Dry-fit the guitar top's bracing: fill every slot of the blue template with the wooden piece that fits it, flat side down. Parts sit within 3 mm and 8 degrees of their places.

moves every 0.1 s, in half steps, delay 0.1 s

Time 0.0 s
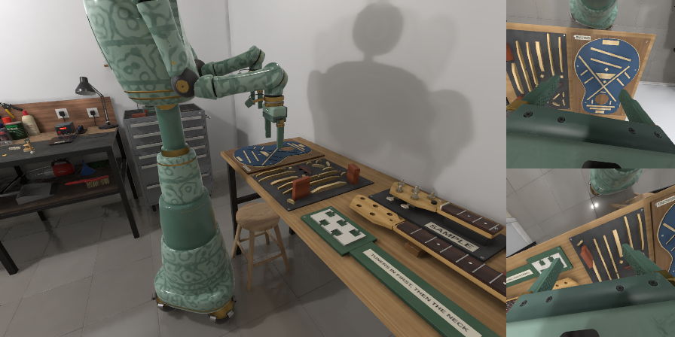C525 R514565453500600499472501596110e442511455 L500548542499600500472500596110e430504557

hold
R500502500 L500502500
R500506500e500508500 L500506500e500508500
R498514501e500516500 L498514501e500516500
R497522500e499524498 L498522501e499524498
R499530498e500530500 L500530500e500530500
R500536500e500538500 L500536500e500538500
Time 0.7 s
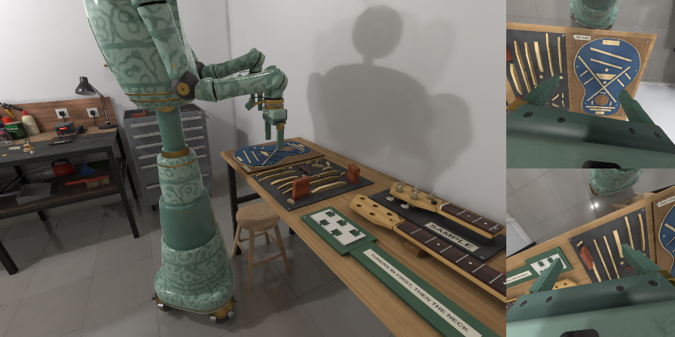C525 R514568453500600499472501596110e442514455 L500551542499600500472500596110e430507557

R500542500e501542502 L500542500e500542500
R500550500e500542503 L500548500e500544503
R500554500e500542503 L499554498e499544506
R498546501e500542503 L500548500e500544503
R500542500e498542501 L500542500e500542500
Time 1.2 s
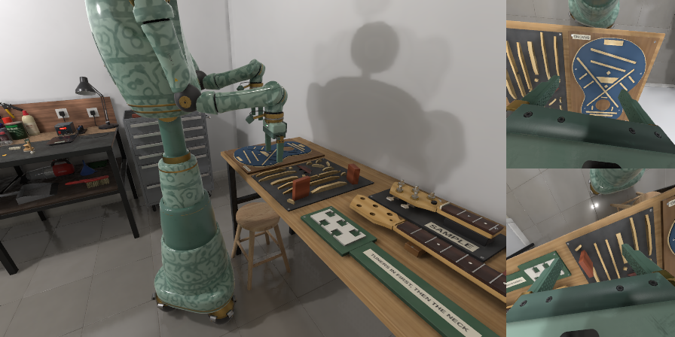C525 R514580453500600499472501596110e442525455 L500563542499600500472500596110e430518557

R500542500e500542500 L499540498e500542500
R499540498e499542498 L497540500e500544500
R500538500e500544500 L498540501e499544498
R500542500e500544500 L500542500e500544500
R500540500e500544500 L500540500e502542499
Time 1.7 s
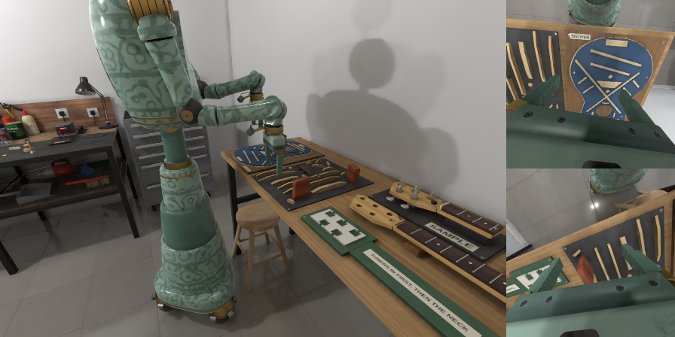C525 R514591453500600499472501596110e442536455 L500575542499600500472500596110e430529557

R498542501e500544500 L500542500e500544500
R498542501e500544500 L500542500e500544500
R497546500e500544500 L500546500e500544500
R499542498e500544500 L500542500e500544500
R500540500e500544500 L499540498e500544500
